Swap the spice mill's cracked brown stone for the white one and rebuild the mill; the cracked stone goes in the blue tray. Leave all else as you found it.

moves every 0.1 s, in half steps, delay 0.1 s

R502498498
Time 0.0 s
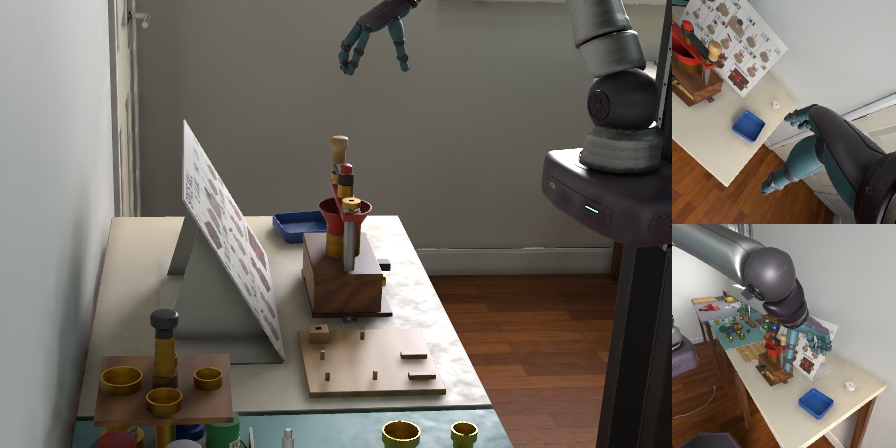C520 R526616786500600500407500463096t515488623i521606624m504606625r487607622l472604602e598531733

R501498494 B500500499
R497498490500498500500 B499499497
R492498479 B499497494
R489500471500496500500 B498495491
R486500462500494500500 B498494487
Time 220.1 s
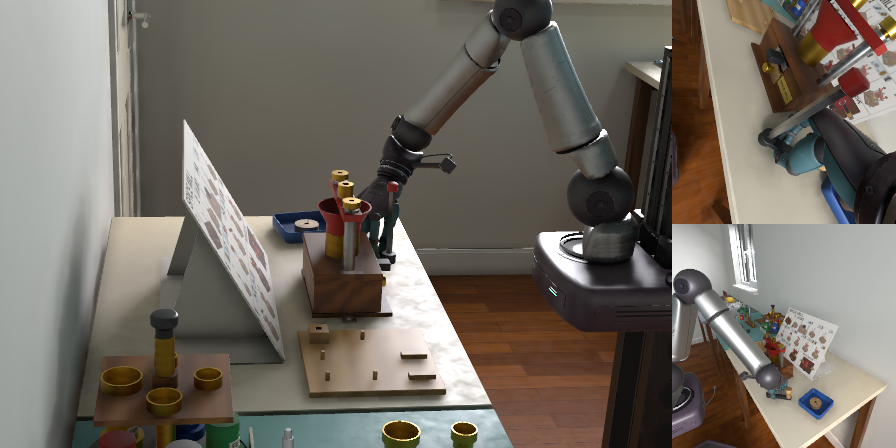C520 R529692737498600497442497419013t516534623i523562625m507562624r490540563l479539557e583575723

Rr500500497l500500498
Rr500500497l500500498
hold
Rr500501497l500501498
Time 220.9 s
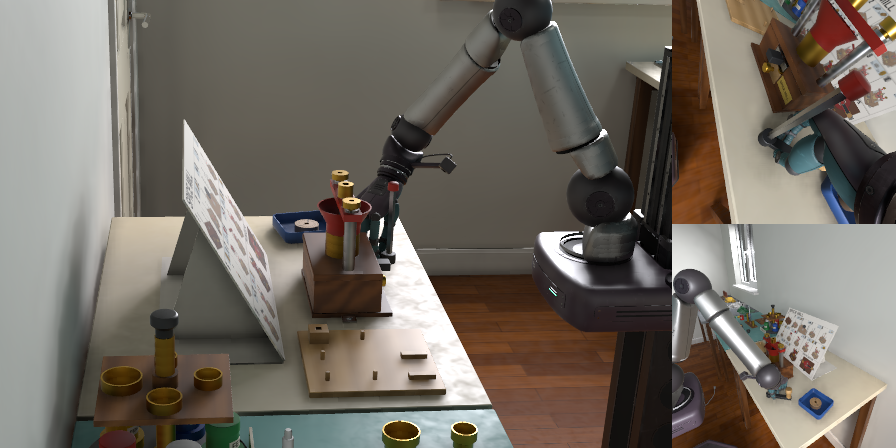C520 R529692737498600497442497419013t516534623i524562625m507562624r491541557l479541552e583575723

R502500500
R502498500r500502499
R502494500
R502484500
R502472500
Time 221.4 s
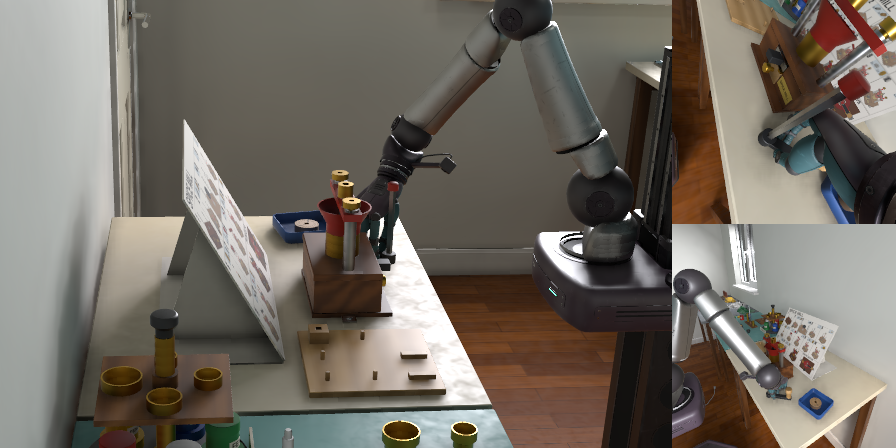C520 R529692737498600497442497419013t516534623i524562625m507562624r490543556l478542551e584575723

R502460500
R502452500
R502440500
R502426500
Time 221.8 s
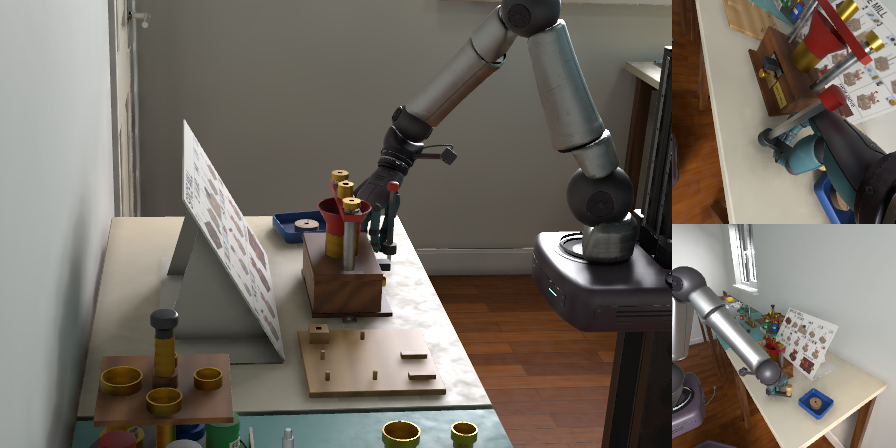C520 R529686737498600497442496419013t516534623i524562625m507562624r490543556l478542551e589572721

R502412500
R502408500
R502414500
R502426500
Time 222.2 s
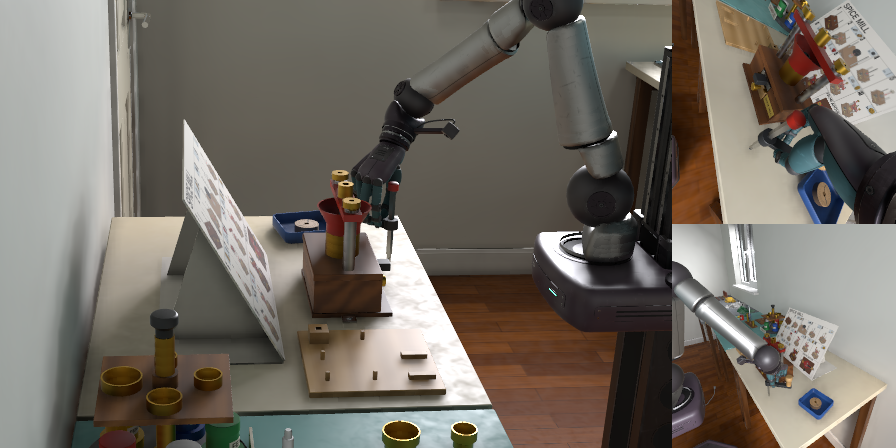C520 R529672737498600497442497419013t516534623i524562625m507562624r490543556l478542551e599569718

R502442500
R502456500
R502466500
R502472500
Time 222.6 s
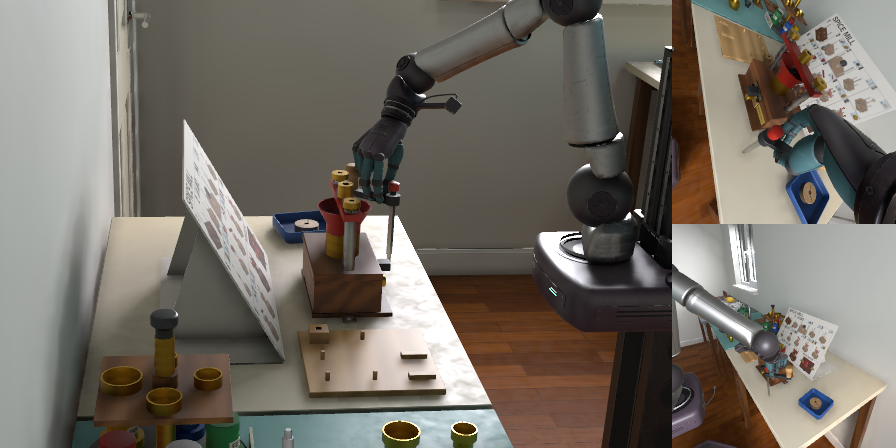C520 R529662737498600497442497419013t516534623i524562625m507562624r490543556l478542551e604567717

R502478500
R500484500
hold
hold
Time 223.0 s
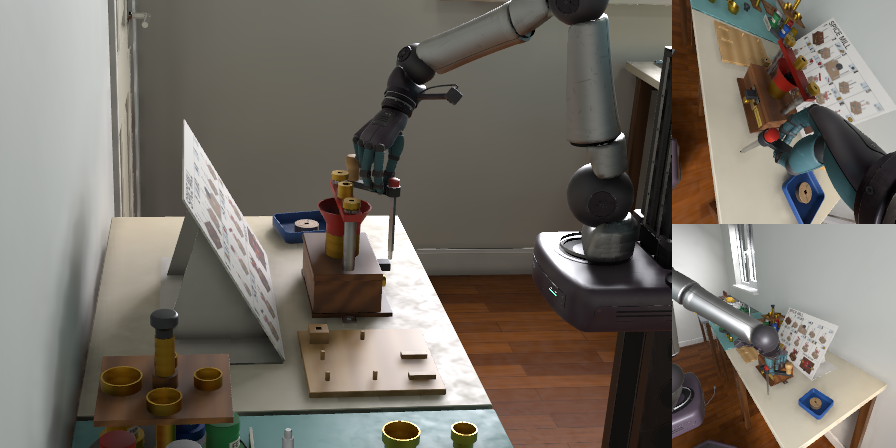C520 R529659737498600497442497419013t516534623i524562625m507562624r490543556l478542551e605567717

hold
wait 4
R502494502
R502488500
R502470498500502500500
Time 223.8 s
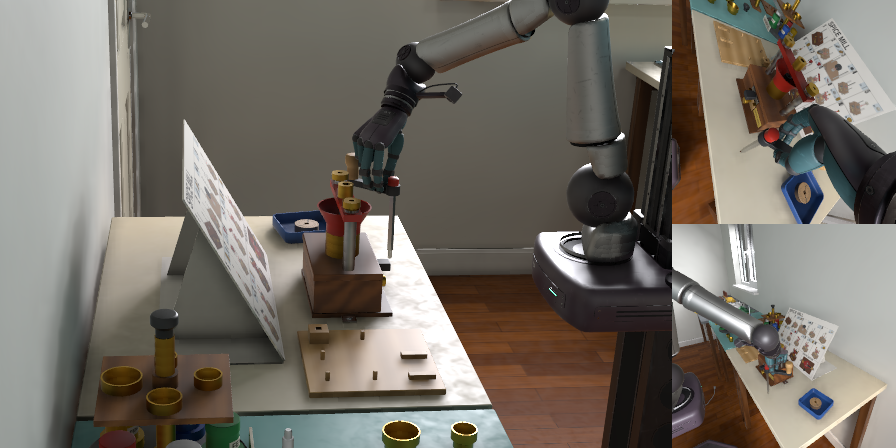C520 R528658737498600497442497419013t516534623i524562625m507562624r490543556l478542551e605567717

R501448494500504500500
R495422485500510500500
R489400473500518500500
R482388458500528500500
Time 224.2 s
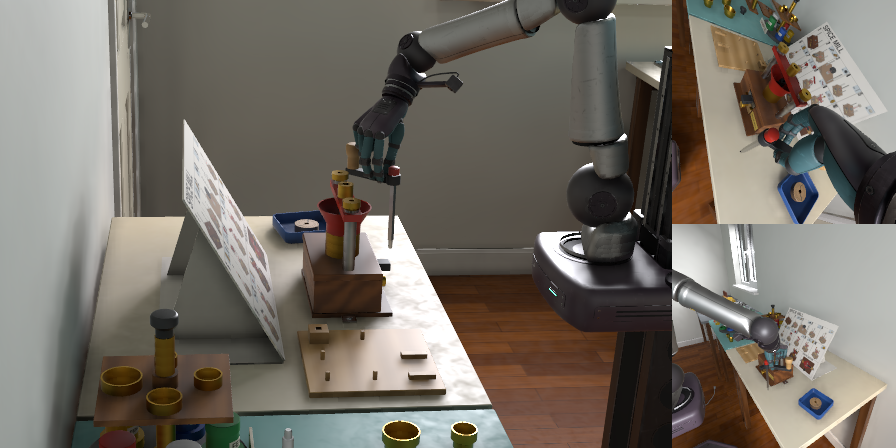C520 R528650736498600497439497421013t516534623i524562625m507562624r490543556l478542551e612566716

R477386445502536500500
R472388437502542500500
R469392431502546502500
R465394424502550502500
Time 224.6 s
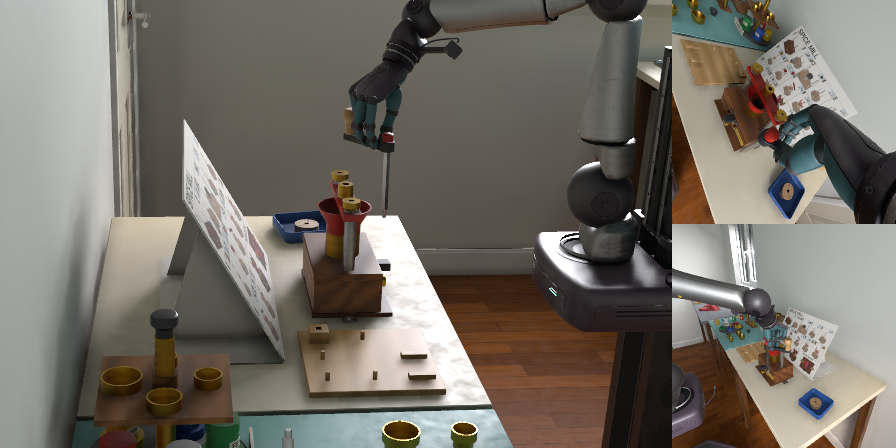C520 R525633728498600499426498432013t516534623i524562625m507562624r490543556l478542551e622565715

R464398422502552502500
R462400418500554502500
R462406420500554502500
R465418424500552502500
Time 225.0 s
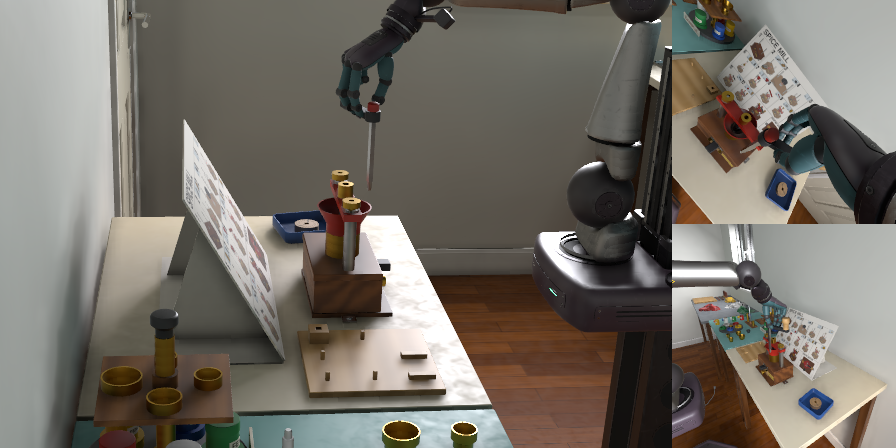C520 R518616715497600501410498456013t516534623i524562625m507562624r490543556l478542551e630565715

R468434434500546502500
R477460449500536502500
R484482464500524502500
R492504481500514500500
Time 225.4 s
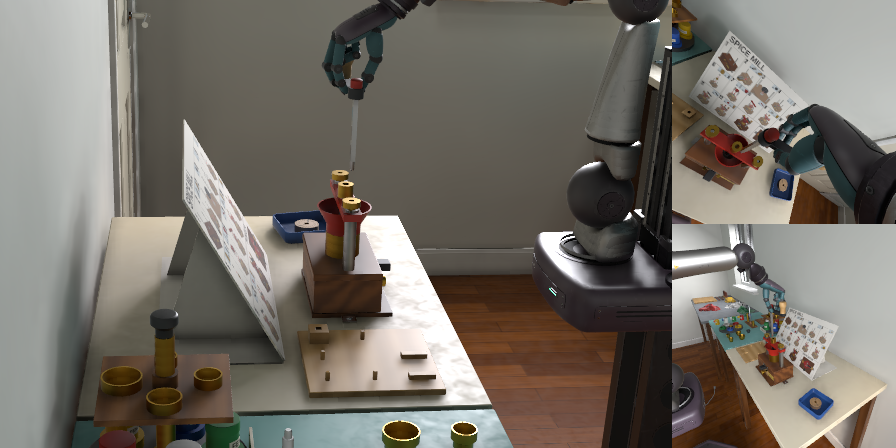C520 R513605704497600502402497482013t516534623i524562625m507562624r490543556l478542551e629565715

R497516492
R500518500
R502514502
hold
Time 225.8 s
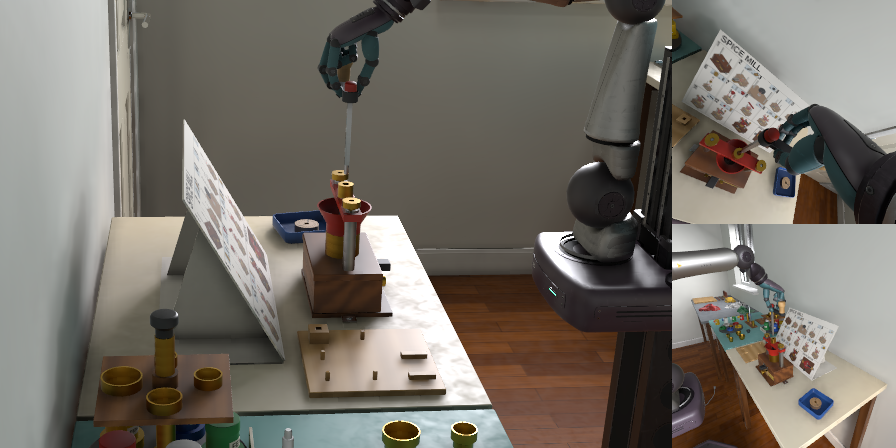C520 R511606701497600503401497488013t516534623i524562625m507562624r490543556l478542551e628565715

hold
hold
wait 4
R502506500
R502512500
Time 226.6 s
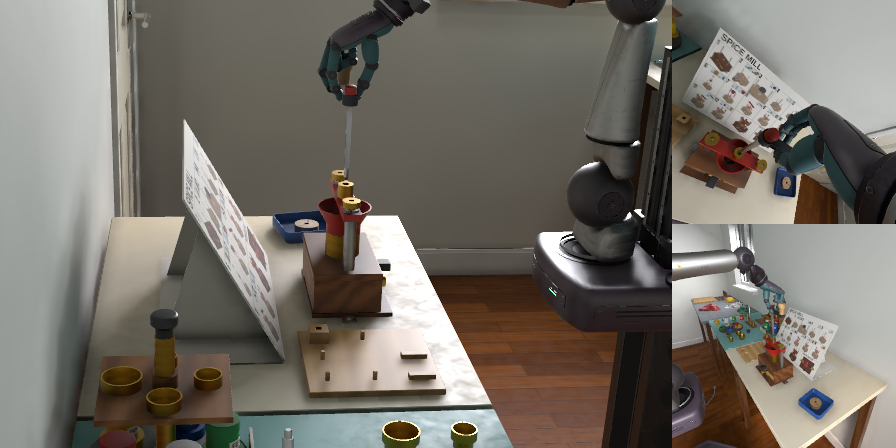C520 R511607701497600503401497488013t516534623i524562625m507562624r490543556l478542551e628565715

R502516500
R500514502
R500514502
R502516502
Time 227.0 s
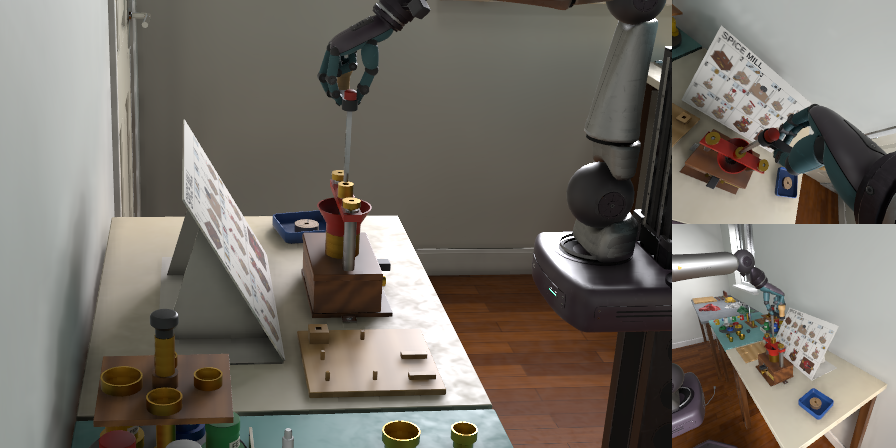C520 R511610701497600503401497488013t516534623i524562625m507562624r490543556l478542551e628565715

R502514502
R502510502
hold
hold
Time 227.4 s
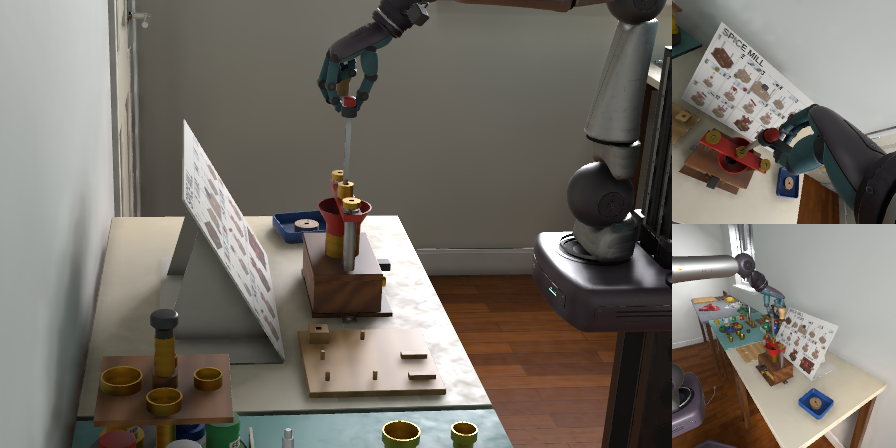C520 R511612701497600503401497488013t516534623i524562625m507562624r490543556l478542551e628565715

hold
hold
R502502500502500500500
R502506498504500500500
R503510490512500501500
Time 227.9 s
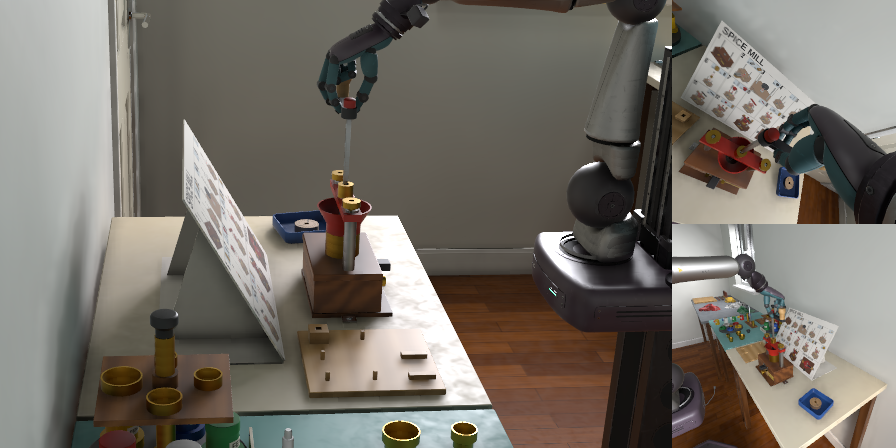C520 R511613701497600503401497488013t516534623i524562625m507562624r490543556l478542551e628565715

R506508482518500504500
R510506477519500508500
R518504482515500514500
R525506507496500520500
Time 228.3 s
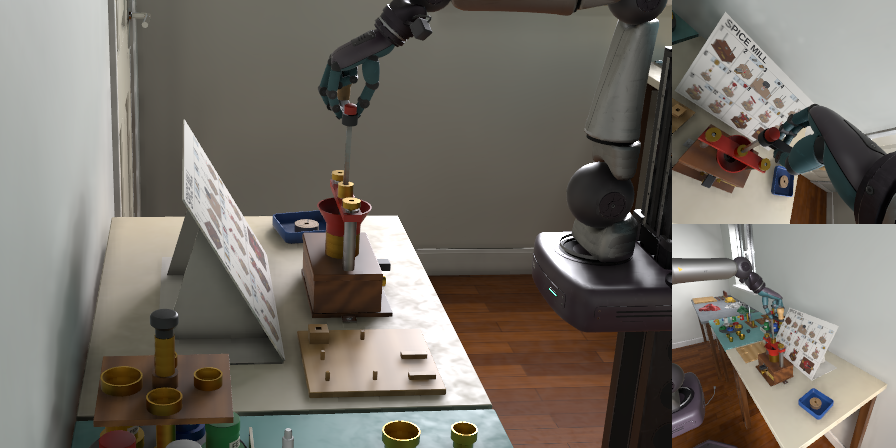C520 R512615699494599512401496488013t516534623i524562625m507562624r490543556l478542551e629565715

R525506533476498520500
R507508551461500504500
R481508548461500484500
R457504524479498466500
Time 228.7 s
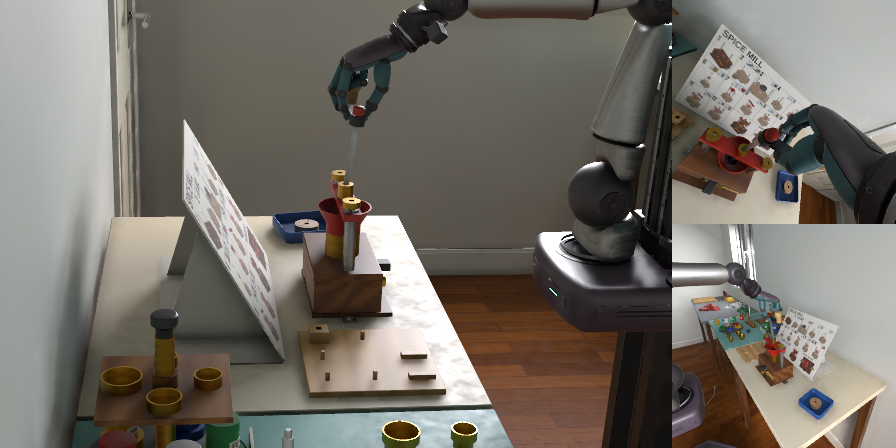C520 R514616703489599497401489489013t516534623i524562625m507562624r490543556l478542551e634565717

R450500497502498458500
R465492466527498469500
R489490453539498488500
R518490466531500513500
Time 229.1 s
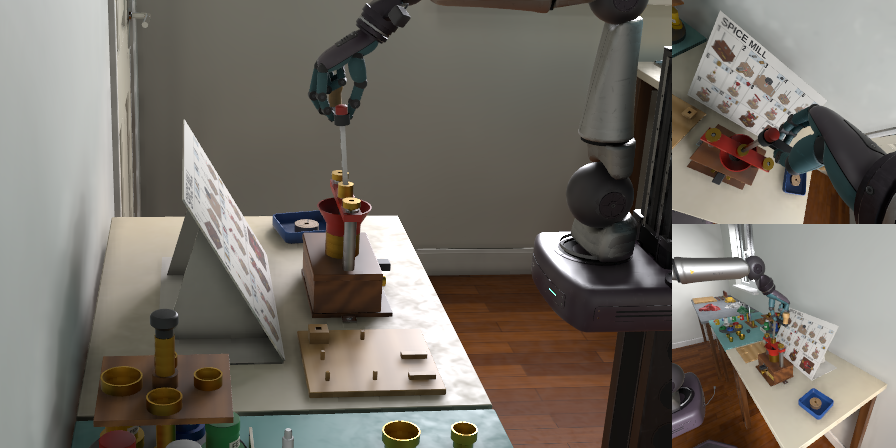C520 R508616702508600502401508488013t516534623i524562625m507562624r490543556l478542551e621565714

R533496489511498527500
R527512513492486523500
R508526519483472510500
R492528517486466501500
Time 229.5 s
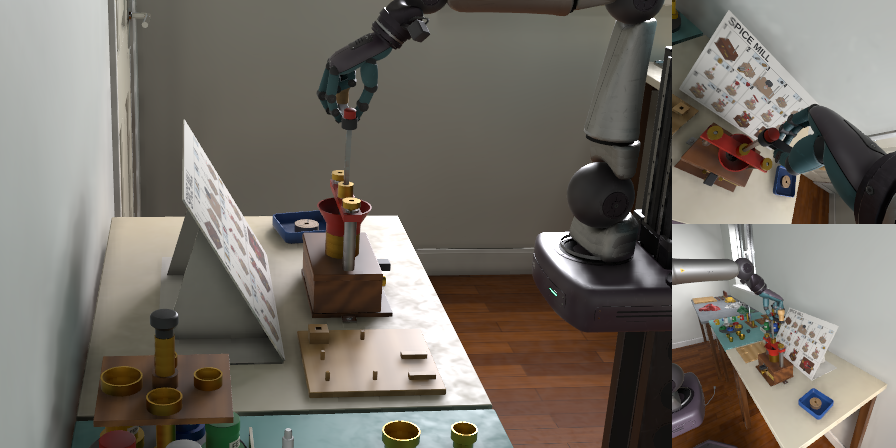C520 R512617700496600509401498484013t516534623i524562625m507562624r490543556l478542551e627565715

R489522511492472499500
R500512504498502500500
R512508503500536500500
R518504502500560500500
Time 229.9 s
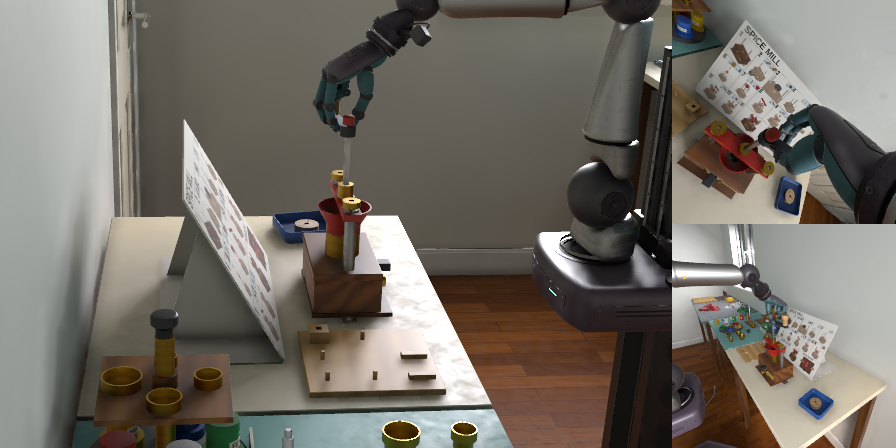C520 R511621701497600504403498478013t516534623i524562625m507562624r490543556l478542551e627565715

R518502502500564500500
R510502501
R502504500500512500500
R496508502500482502500
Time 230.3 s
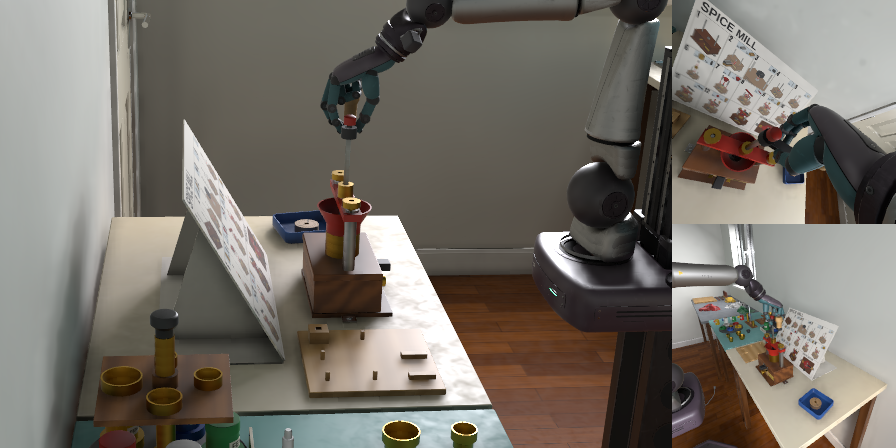C520 R513621701498600505400497505013t516534623i524562625m507562624r490543556l478542551e629565716

R494514503500466500500
R494516503500470500500
R498518504500482500500
R500516502
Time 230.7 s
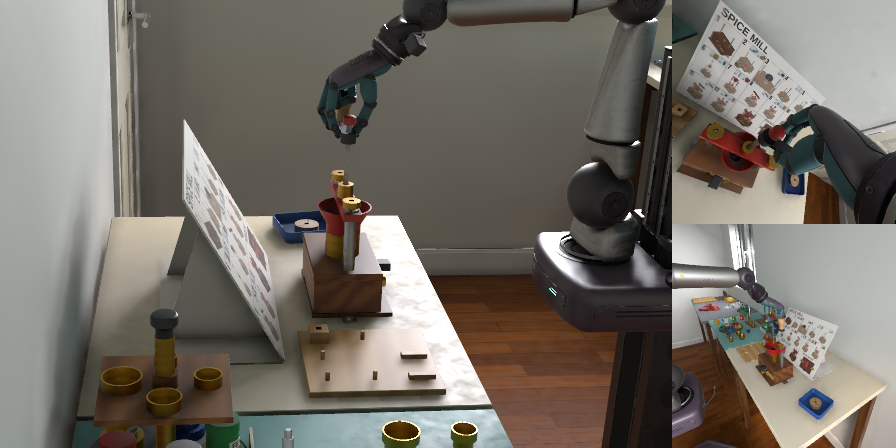C520 R511624701497600504401497489013t516534623i524562625m507562624r490543556l478542551e628565716

R502512500
hold
hold
Rt502518493i498489496m499494498
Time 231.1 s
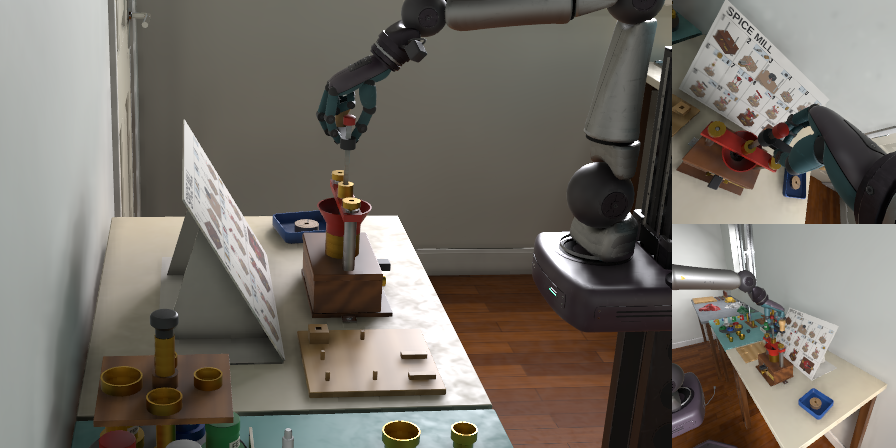C520 R511626701497600504401497488013t516534623i524562625m507562624r490543556l478542551e627565716

hold
hold
R502486502
R500476502500496500500
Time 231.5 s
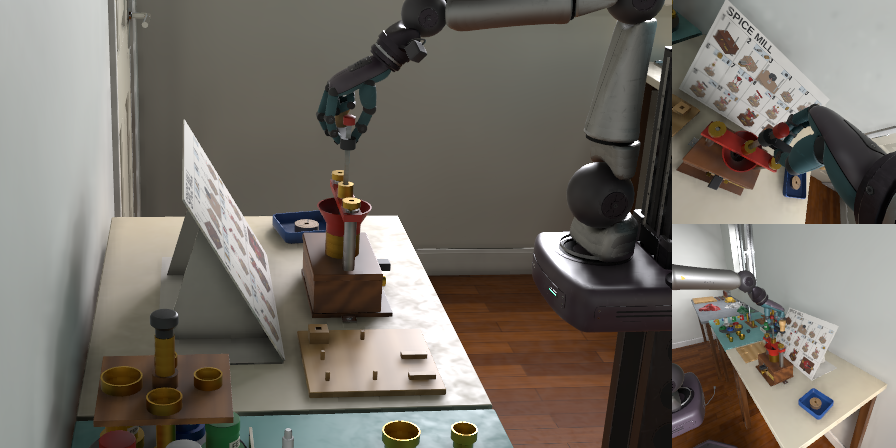C520 R511626701497600504401497488013t515535623i524562625m506563624r490543556l478542551e627565716

R494470503498476498500
R486476503498454498500
R482486500500446496500
R484492494502456496500
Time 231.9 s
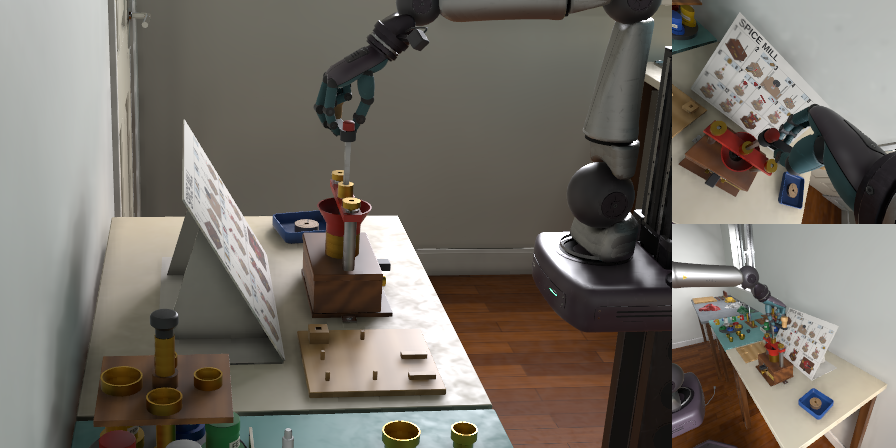C520 R510622701498600503404499473013t515535623i524562625m506563624r490543556l478542551e626565715

R497494494504482498500
R509496495506510503500
R520496498503538508500
R526498503501558510500
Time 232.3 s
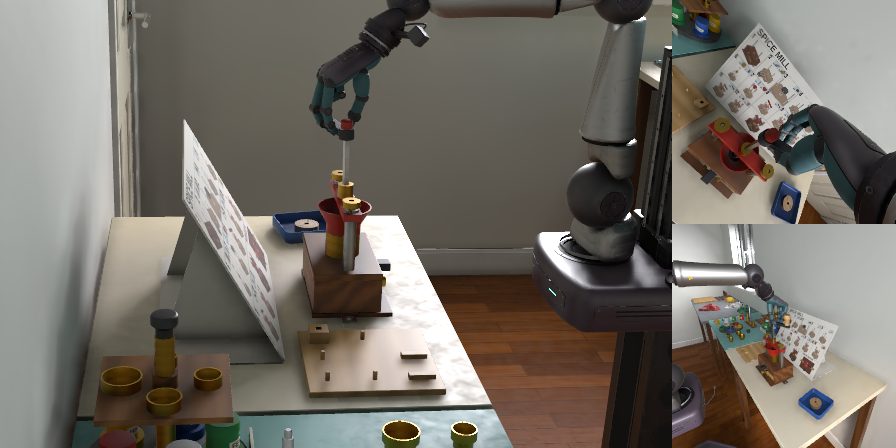C520 R509622700498600506406500465013t515535623i524562625m506563624r490543556l478542551e622565714

R528498505497570510500
R525498509493574509500
R519500510491562505500
R511500509490546501500
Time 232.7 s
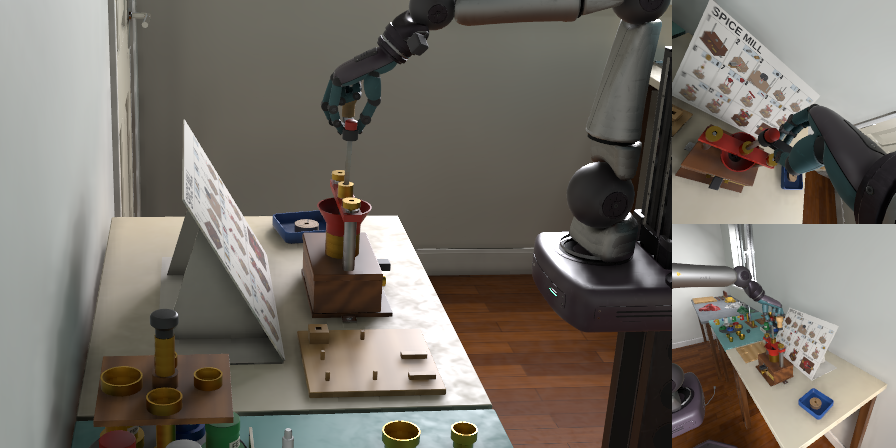C520 R513622701495600505400495503013t515535623i524562625m506563624r490543556l478542551e630565716

R499500510492518495500
R491500507495492493500
R483500504501462492500
R482498498503444494500
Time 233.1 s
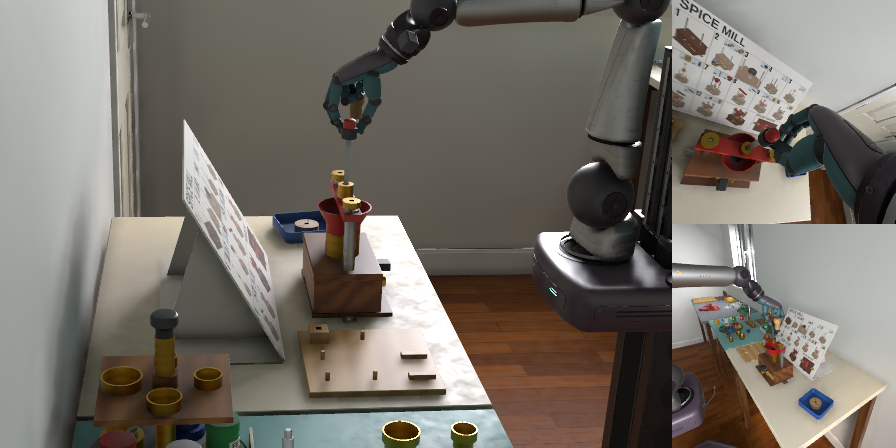C520 R513622702497600502401497512013t515535623i524562625m506563624r490543556l478542551e630565716

R486498497504452498500
R496500498504472504500
hold
R506502501
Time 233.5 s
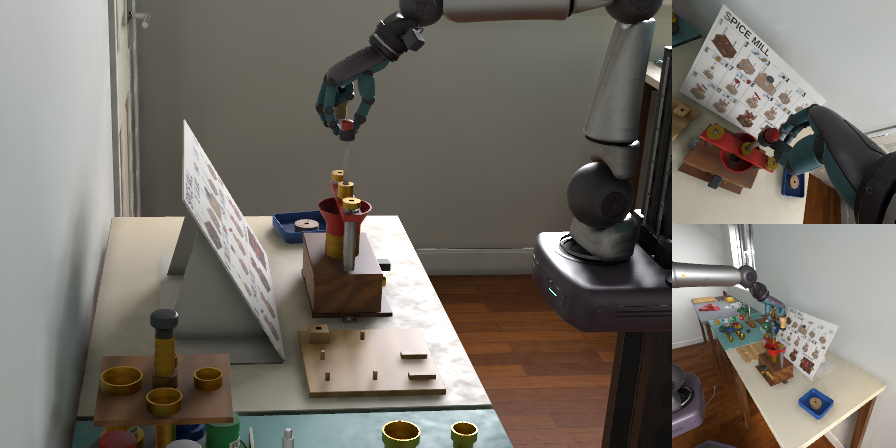C520 R511622701498600503401498488013t515535623i524562625m506563624r490543556l478542551e627565715

hold
Rm500492497
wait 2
R502502500
R502506500
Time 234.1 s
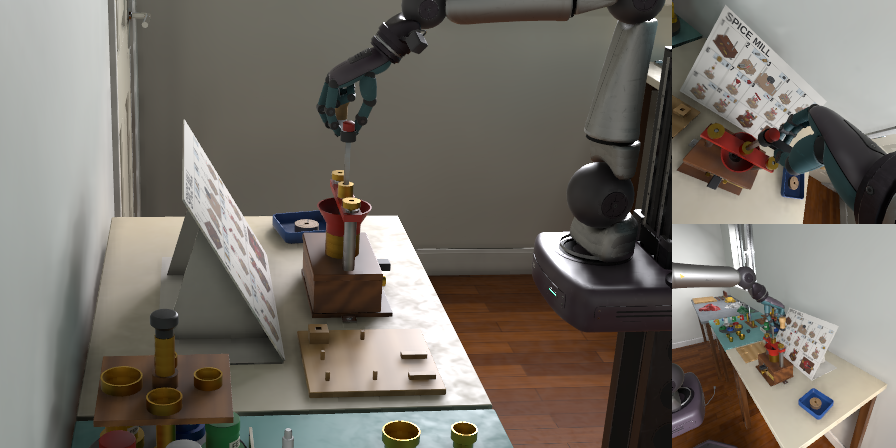C520 R511623701497600504401497488013t515535623i524562625m507563624r490543556l478542551e628565716

R502512500
R502514502
R502512502
R502510502
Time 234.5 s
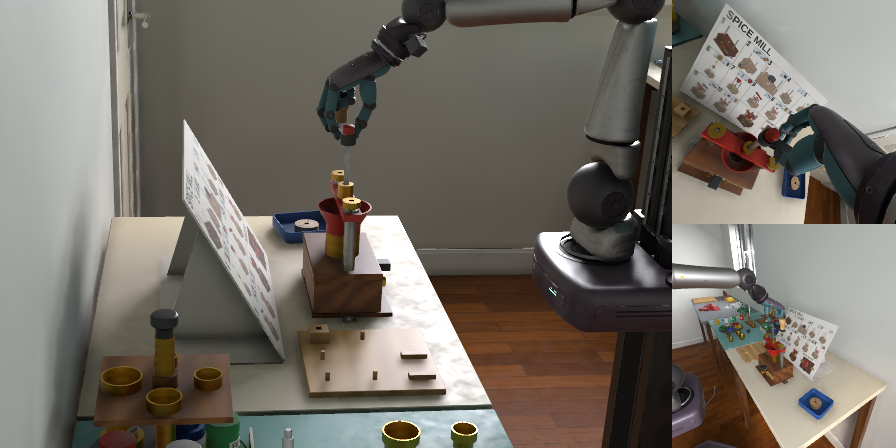C520 R511624701497600504401497488013t515535623i524562625m507563624r490543556l478542551e628565716

hold
hold
hold
hold
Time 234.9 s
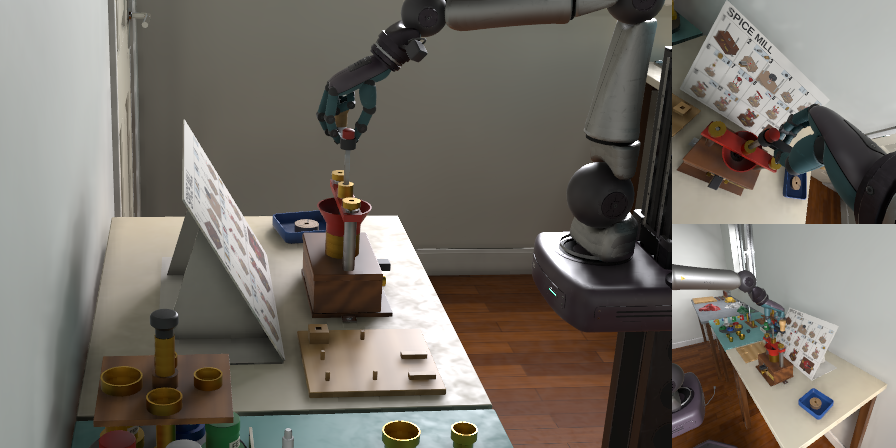C520 R511626701497600504401497488013t515535623i524562625m507563624r490543556l478542551e628565716

R498502502500486500500
R494506501500474500500
R492510501500466500500
R494510499500472500500
R504510500500502500500
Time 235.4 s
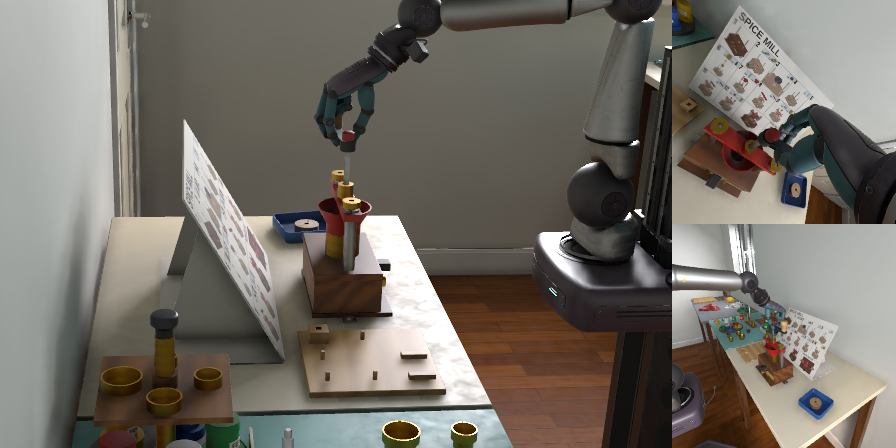C520 R511627701497600503403498477013t515535623i524562625m507563624r490543556l478542551e626565715

R512508503500534500500
R518506502500560500500
R518502502500564502500
R510500501
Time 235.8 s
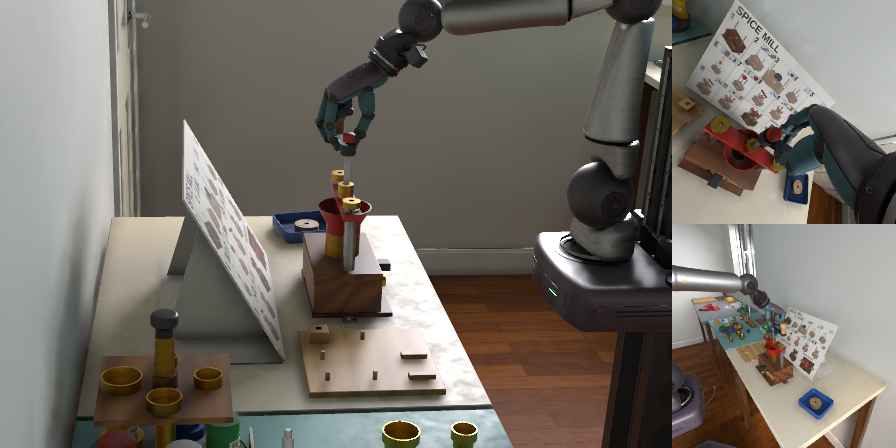C520 R512629701498600504400498492013t515535623i523562625m507563624r490543556l478542551e628565716

R502502502500512502500
R496508502500482500500
R492516501500466500500
R494520501500470500500
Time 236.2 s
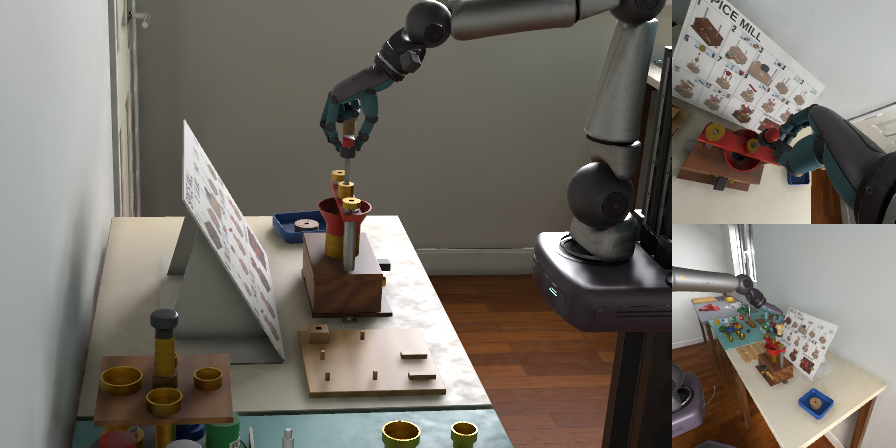C520 R512630701497600504400497501013t515534623i523562625m507563624r490543556l478542551e628565716

R498524504500482500500
R500522502
R502518502
R502514502t503517494
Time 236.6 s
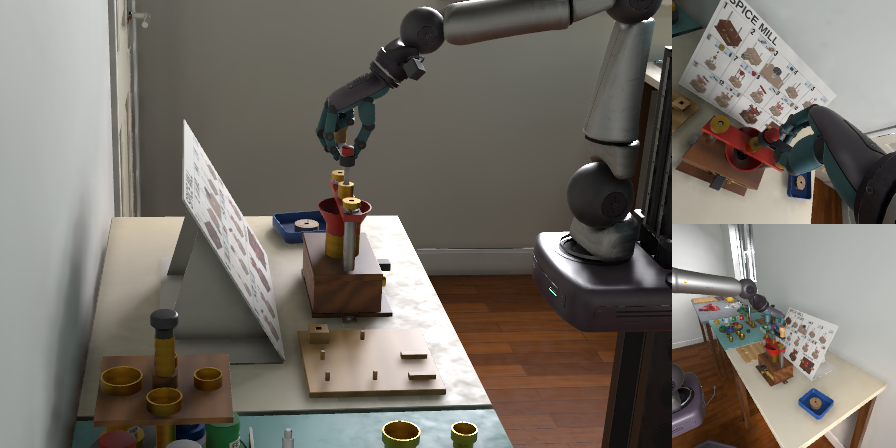C520 R511634701497600504401498488013t515534623i523562625m507563624r490543556l478542551e626565715

R502510502
hold
hold
hold
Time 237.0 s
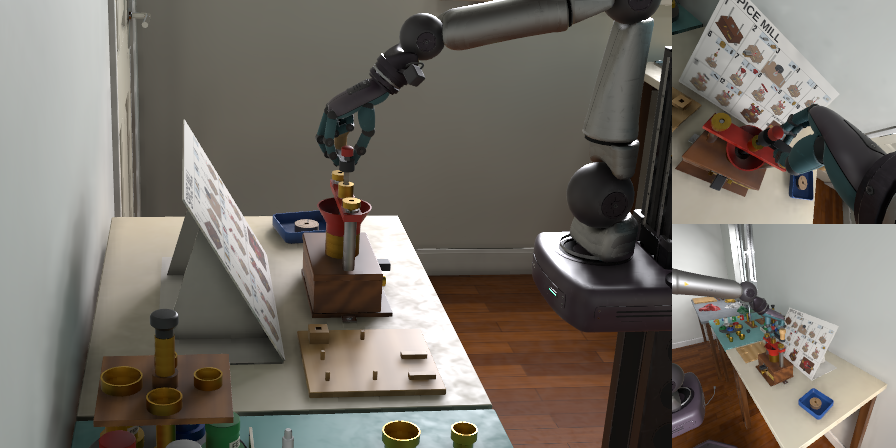C520 R511636701497600504401497488013t516534623i523562625m507562624r490543556l478542551e626565715

R498496502498492496500
R492492503497484494500
R490490501501482490500
R490492497507486491500
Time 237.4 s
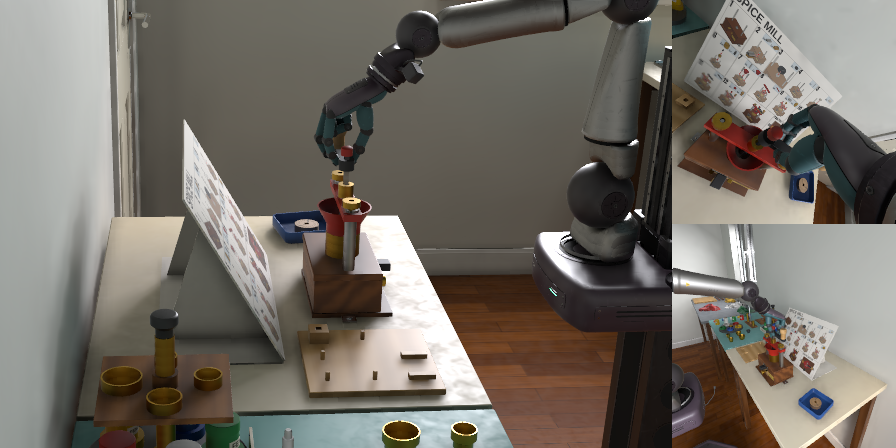C520 R511635701499600503401500483013t516534623i523562625m507562624r490543556l478542551e624565715

R499494492512494497500
R507496491513502507500
R515496493509512515500
R520498500502518520500
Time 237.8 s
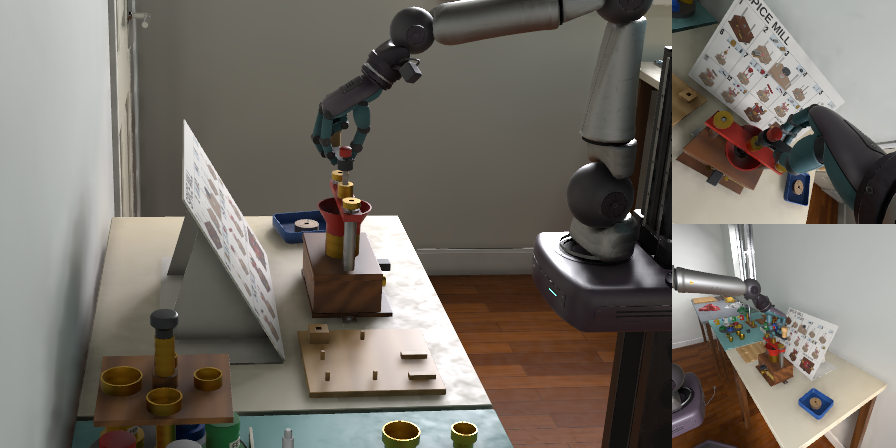C520 R510634700500600509402502480013t516534623i523562625m507562624r490543556l478542551e622565714

R519500506494522518500
R517502510486524515500
R511504511483520506500
R505504513480514500500
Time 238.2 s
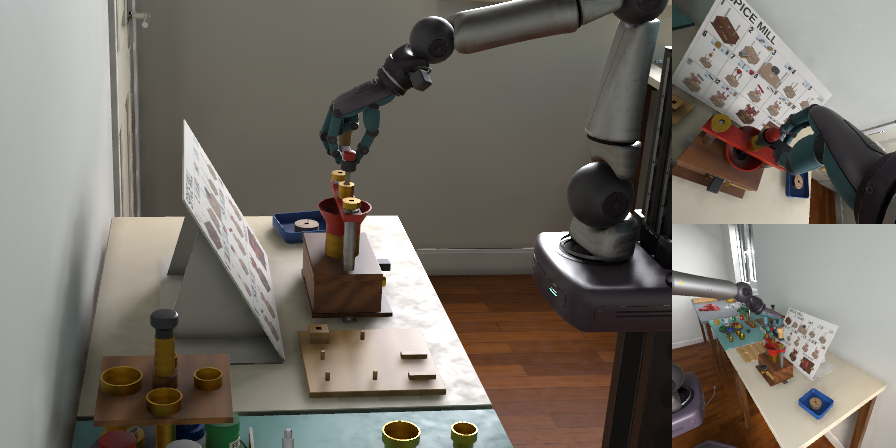C520 R513635701491599506401492493013t516534623i523562625m507562624r490543556l478542551e629565716

R495502512483506490500
R489502509489496485500
R486500503500488484500
R488498497507482489500
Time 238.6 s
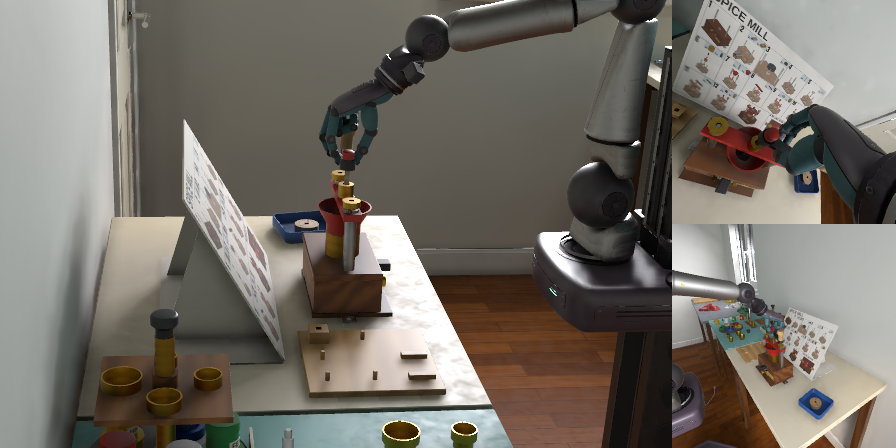C520 R512636702496600498400496496013t516534623i523562625m507562624r490543556l478542551e628565716

R496498496510484497500
R502498496510490505500i498490497
R506500497507496507500
hold
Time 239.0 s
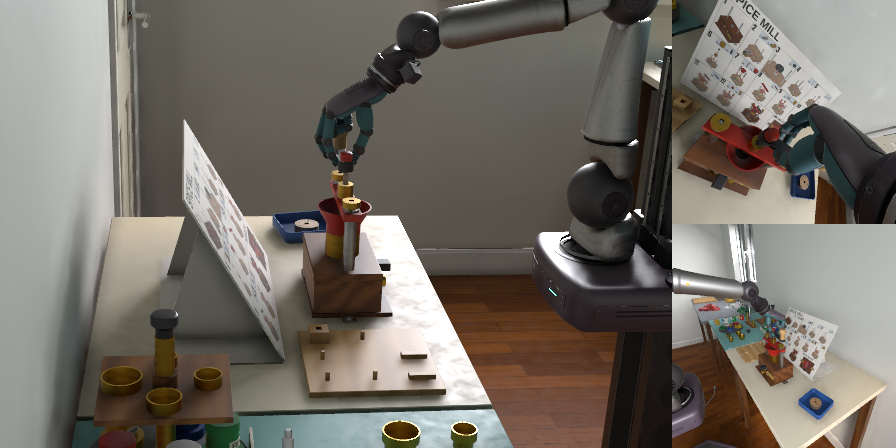C520 R511636701498600503401498488013t516534623i523562625m507562624r490543556l478542551e625565715

hold
hold
hold
R498502502500486500500
R496506502500474500500
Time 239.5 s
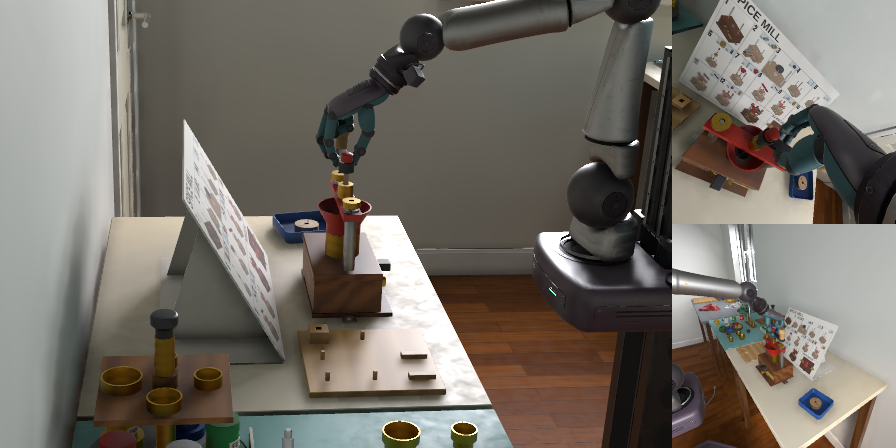C520 R511636701497600504401497488013t516534623i523562625m507562624r490543556l478542551e626565715

R492508501500466500500
R494510501500472502500
R502508502498502500500
R512508503498534500500
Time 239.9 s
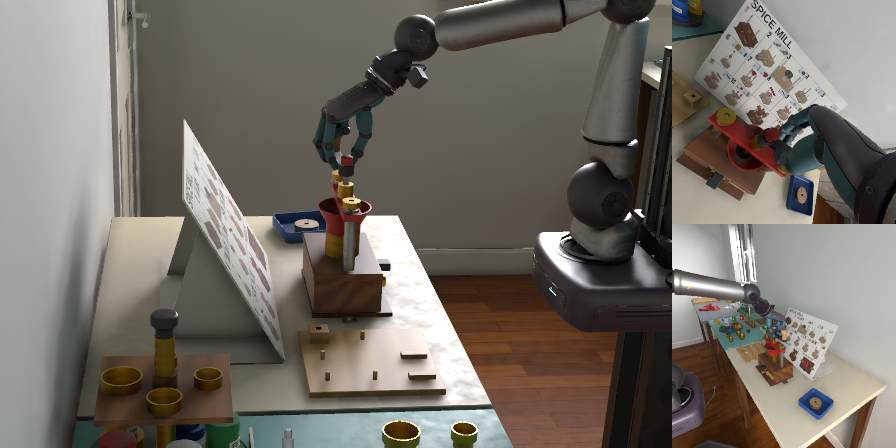C520 R510637701496600504404498473013t516534623i523562625m507562624r490543556l478542551e623565714

R518506502500560500500
R518502500500564500500t501517493m499492496
R510500501500542502500
R502502502500512502500t501519493i499488496m499491496
